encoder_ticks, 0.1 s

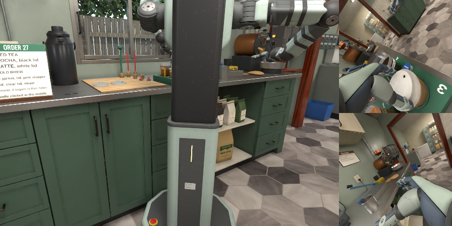R joints 80 108 49 130 -40 11 -33, 414 -378 1092, 76 63 -18, 64 -77 0, 81, tips 13 -16 101, 18 94 102, 3 95 103, -11 95 99. L joints 137 5 -6 123 -35 4 -64, 437 123 1027, 4 -1 -100, -51 86 -3, 70, tips 12 3 105, 19 -79 106, 5 -80 105, -9 -36 47. Torso joints 839. Base. Camera -902 2 1131, 95 12 -30, 12 -99 1
2959,3275,2610,3532,1588,2173,1678,81,13,-16,101,18,94,102,3,95,103,-11,95,99,3604,2106,1979,3444,1648,2095,1317,70,12,3,105,19,-79,106,5,-80,105,-9,-36,47,839,0,0,2048

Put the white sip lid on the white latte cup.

2961,3273,2615,3531,1594,2178,1681,80,13,-15,101,18,95,101,3,95,103,-11,95,99,3580,2107,1980,3434,1651,2099,1312,55,14,-18,106,19,-71,107,5,-72,105,-9,-36,47,838,0,0,2048
